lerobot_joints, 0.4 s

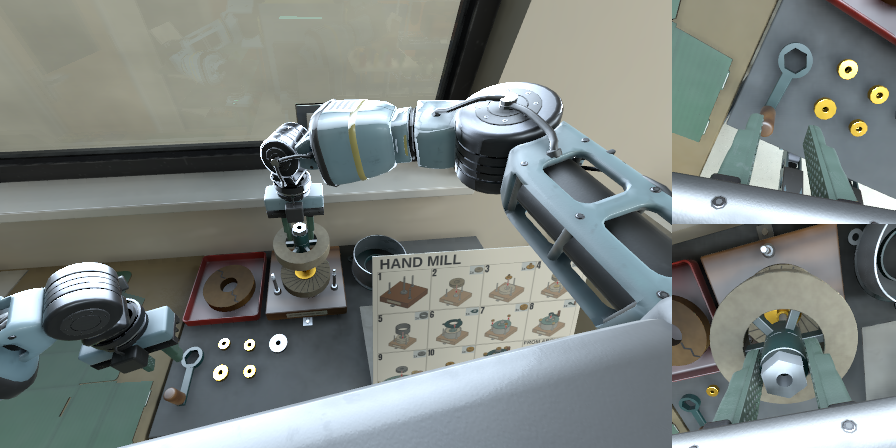R joints 108 7 -111 71 -75 75 -113, 516 -23 1003, -1 -1 -100, -12 -99 1, 36. L joints 67 59 -75 128 70 -89 74, 330 253 930, -1 0 -100, 14 -99 0, 36. Torso joints 508. Base. Head -12 45. Camera 105 -17 1436, 69 -15 -71, -21 -98 0
{"right_j1.pos": 108.0, "right_j2.pos": 7.0, "right_j3.pos": -111.2, "right_j4.pos": 70.8, "right_j5.pos": -74.8, "right_j6.pos": 74.7, "right_j7.pos": -112.8, "right_grip.pos": 32, "left_j1.pos": 67.3, "left_j2.pos": 59.3, "left_j3.pos": -74.9, "left_j4.pos": 127.6, "left_j5.pos": 69.6, "left_j6.pos": -89.3, "left_j7.pos": 74.4, "left_grip.pos": 33, "t1.pos": 508.5, "forward.pos": 0.0, "left.pos": 0.0, "turn_left.pos": 0.0, "pan.pos": -12.0, "tilt.pos": 44.9}

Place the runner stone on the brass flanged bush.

{"right_j1.pos": 104.2, "right_j2.pos": 6.2, "right_j3.pos": -112.6, "right_j4.pos": 69.5, "right_j5.pos": -77.3, "right_j6.pos": 71.9, "right_j7.pos": -112.6, "right_grip.pos": 17, "left_j1.pos": 67.2, "left_j2.pos": 59.3, "left_j3.pos": -75.0, "left_j4.pos": 127.7, "left_j5.pos": 69.5, "left_j6.pos": -89.3, "left_j7.pos": 74.5, "left_grip.pos": 33, "t1.pos": 508.9, "forward.pos": -0.1, "left.pos": 0.0, "turn_left.pos": 0.0, "pan.pos": -11.9, "tilt.pos": 45.0}
